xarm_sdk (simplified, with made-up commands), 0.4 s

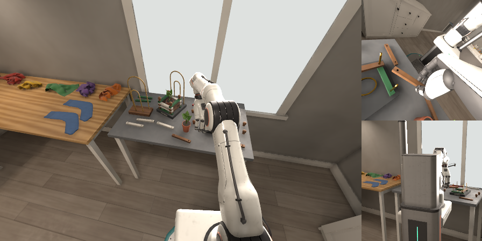R 655 36 110, 0 1 -100, -95 -30 -1, 12, tips 21 49 177, 30 82 179, 5 82 178, -18 75 172, -39 78 155. Base. Camera 24 161 791, 71 3 -70, 4 -100 0
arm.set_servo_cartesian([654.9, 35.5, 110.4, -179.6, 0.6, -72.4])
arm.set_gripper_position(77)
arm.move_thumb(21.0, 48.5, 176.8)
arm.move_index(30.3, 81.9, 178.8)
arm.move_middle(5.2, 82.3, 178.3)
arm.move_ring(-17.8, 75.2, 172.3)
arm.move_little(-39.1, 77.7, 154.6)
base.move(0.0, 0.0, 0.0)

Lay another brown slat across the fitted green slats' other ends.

arm.set_servo_cartesian([663.3, 13.6, 147.6, -180.5, 0.9, -48.9])
arm.set_gripper_position(2)
arm.move_thumb(23.1, 71.3, 169.4)
arm.move_index(29.2, 67.9, 173.8)
arm.move_middle(5.7, 75.3, 175.3)
arm.move_ring(-17.8, 75.9, 172.2)
arm.move_little(-39.0, 78.5, 154.6)
